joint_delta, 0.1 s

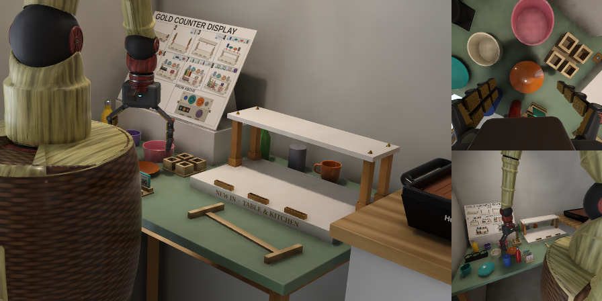R joints -12 21 39 98 -1 21 -7, 509 100 38, 0 -1 -100, 33 -94 1, 132. Torso joints 263. Base. Camera -961 -854 635, 85 41 -32, 45 -89 5

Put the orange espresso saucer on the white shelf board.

R500510503494499494501484 B500500500
